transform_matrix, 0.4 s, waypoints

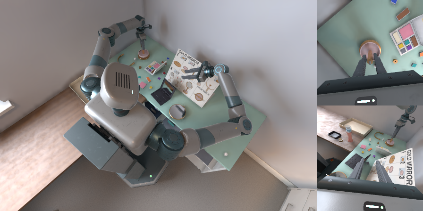R 594 -33 258, -13 78 -61, 98 20 5, 45. L 750 504 107, 1 0 -100, -52 -85 -1, 29. Base. Camera -66 -281 1110, 36 27 -89, 59 -81 0
right matrix: -0.166 0.978 -0.128 0.594 0.591 0.203 0.781 -0.033 0.790 0.054 -0.611 0.258; gripper: 0.045
left matrix: 0.853 -0.522 0.006 0.750 -0.522 -0.853 0.003 0.504 0.003 -0.006 -1.000 0.107; gripper: 0.029
base: 0.000 0.000 0.000

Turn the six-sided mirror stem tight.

right matrix: -0.166 0.978 -0.128 0.594 0.590 0.202 0.781 -0.033 0.790 0.054 -0.611 0.258
left matrix: 0.876 0.483 0.004 0.750 0.483 -0.876 0.004 0.503 0.005 -0.002 -1.000 0.107
